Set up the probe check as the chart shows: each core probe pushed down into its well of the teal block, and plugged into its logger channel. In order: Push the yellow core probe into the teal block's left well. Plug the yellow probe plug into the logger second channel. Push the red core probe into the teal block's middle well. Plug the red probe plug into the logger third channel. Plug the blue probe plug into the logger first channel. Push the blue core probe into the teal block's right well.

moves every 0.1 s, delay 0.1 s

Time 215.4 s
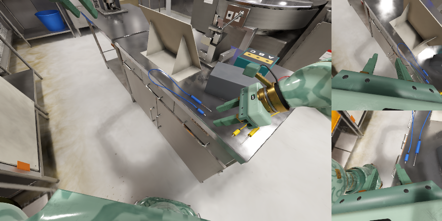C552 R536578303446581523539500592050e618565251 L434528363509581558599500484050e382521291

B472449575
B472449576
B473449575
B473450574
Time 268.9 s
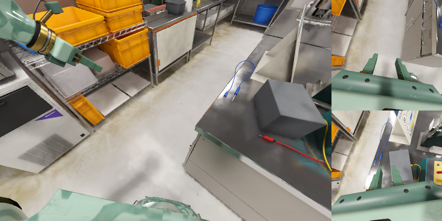C552 R594527318512581557598499481026e627523242 L433560344538581545577500436050e364536268

R498499500
hold
hold
hold
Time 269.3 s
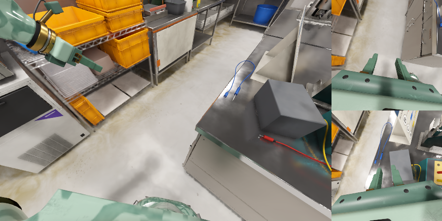C552 R594527318512581557598499481026e627523242 L433560344537581545577500436050e364536268

hold
R500504497499496497540
R499510493498490493540
R498517487497485490540
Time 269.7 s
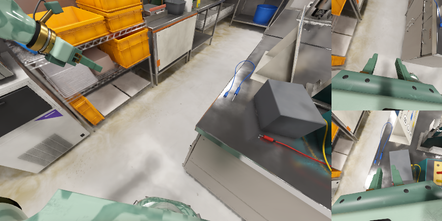C552 R594528318512581557599497484026e628523241 L433560344537581545577500436050e364536268

R498523481495480487540
R497526476493476486540
R496528473491474486540
R496529471488474487534
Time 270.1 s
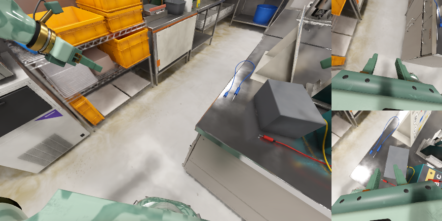C552 R592538310511583555597478514053e630526234 L433560344538581545577500436050e364536268

R496530471485475489500
R496533473482475492500
R496536474480476495500
R497540476479478498500
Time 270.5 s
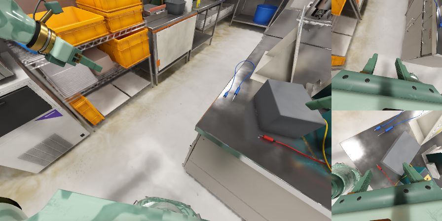C552 R591550299508590542581470550087e632529227 L433560344538581545577500436050e364536268

R497544480479481500500
R497548486481485501500
R498549490485489502500
R499545494491493502500
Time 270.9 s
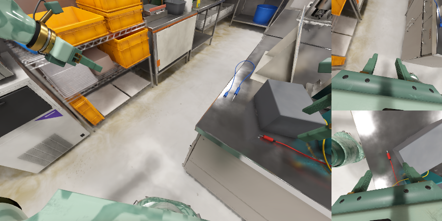C552 R589572289501599510557491582087e632533228 L433560344537581546577500436050e364536268

R500540497496497501500
R500534499499499500500
R500528500
R499521500
